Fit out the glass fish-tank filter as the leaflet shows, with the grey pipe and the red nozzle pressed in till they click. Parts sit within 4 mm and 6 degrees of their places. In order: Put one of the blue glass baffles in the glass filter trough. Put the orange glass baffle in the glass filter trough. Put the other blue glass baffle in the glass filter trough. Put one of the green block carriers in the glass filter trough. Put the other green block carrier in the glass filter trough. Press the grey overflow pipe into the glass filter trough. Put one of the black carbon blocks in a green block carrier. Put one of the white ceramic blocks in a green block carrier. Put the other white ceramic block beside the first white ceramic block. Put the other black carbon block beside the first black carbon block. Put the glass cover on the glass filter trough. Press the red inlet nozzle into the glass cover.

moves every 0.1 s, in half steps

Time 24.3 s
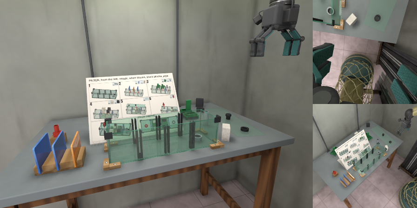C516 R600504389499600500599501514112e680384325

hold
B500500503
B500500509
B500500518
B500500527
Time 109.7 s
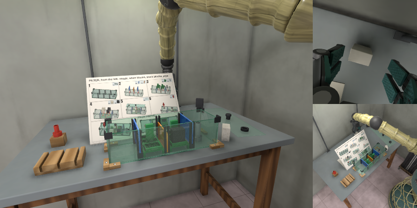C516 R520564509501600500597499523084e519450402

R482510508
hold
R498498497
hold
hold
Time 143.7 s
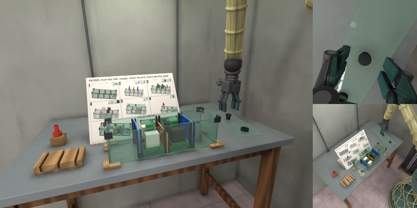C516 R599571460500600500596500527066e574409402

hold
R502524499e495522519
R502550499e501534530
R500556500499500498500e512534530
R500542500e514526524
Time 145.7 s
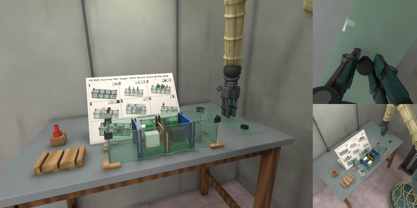C516 R599579460500600500596500527027e575413406

R492402491500510500500
R475396477502518499500e444450435
R458400462502524499500e429458432
R440414452502528499500e421470435
R430426443500530500500
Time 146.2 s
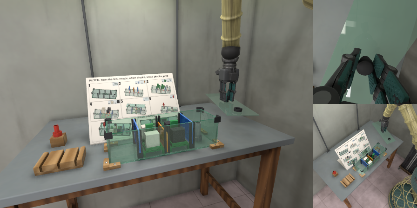C516 R592554455500600500600500508027e558398384

R423442438500530500500
R420454440500530500500
R417468444500528500500
R420478449498528501500
R421488455497528502500e423514443
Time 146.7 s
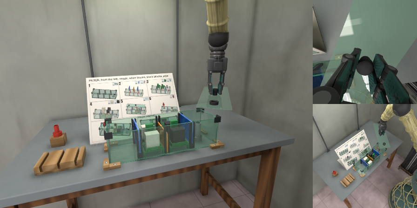C516 R569541437501600502598500479027e537394363

R422496457497528502500
R416492447498528501500
R415484436500528500500
R415486431500528500500
R415492436500528500500e433526416
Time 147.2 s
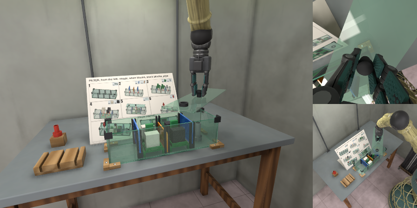C516 R546539423500600501588500452027e517398341

R417500444498528501500e436530412
R416504447498528501500
R415502440500530500500
R415502436500530500500e482506429
R417508439500532500500e515480454
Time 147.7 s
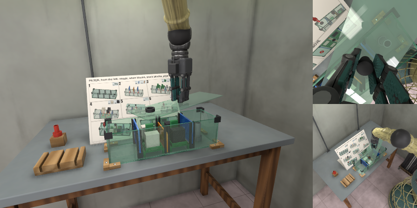C516 R523541406501600500570500429027e503405317

R423512447499532503500e527472471
R432514454499532503500e525478483
R442512459498530501500e518484495
R463510475498522501500e512490505
R483508491501514502500e510492510
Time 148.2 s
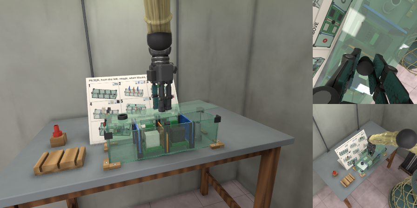C516 R506545395501600500547499412027e506401311

R496502498501508502500
hold
hold
hold
hold
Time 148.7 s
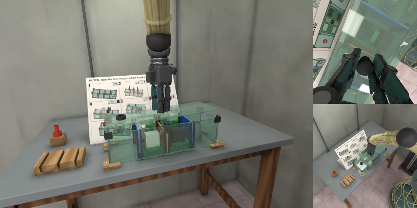C516 R505546395500600500544500410027e507400312

hold
hold
R502496499
hold
hold
hold
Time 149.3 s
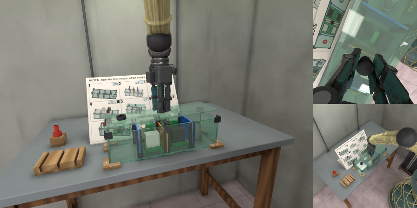C516 R506546395500600500544500410027e507400312

R502504499498504504500
R502514499495506507500
R503518501
R503518501
R501516497
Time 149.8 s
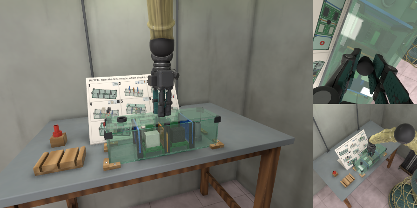C516 R506550395497600498541499409027e509400320

R499512498
hold
R502500499
hold
hold
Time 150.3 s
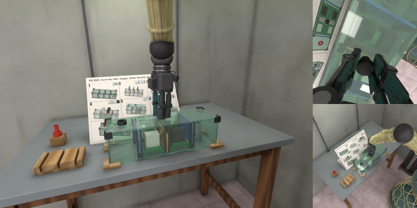C516 R506552395497600498541500409027e508400321

R502504499500500500517
hold
hold
hold
hold
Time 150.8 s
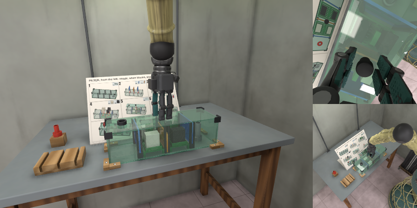C516 R506553395497600498541500409044e508400321

hold
R500472500
R498448501500500500512
R492444498500496500500
R478458499500490500500e520482479
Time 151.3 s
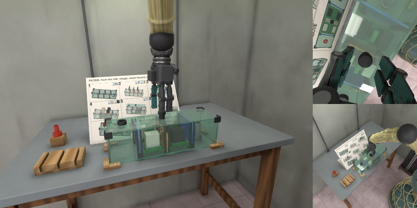C516 R506544395497600498542500409057e511397315

R444476507502482499500e515488498
R412490511501476497500
R396498511499476498500
R392504509500478500500e483516523
R394508512501480502500e486516529
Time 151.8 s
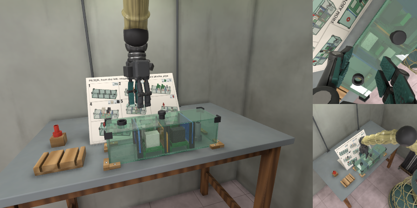C516 R482541397499600498560499420056e508399316

R398510515501480502500e472530519
R393512511501482502500
R389514508501482502500
R393514511503482501500
R397514513501482502500
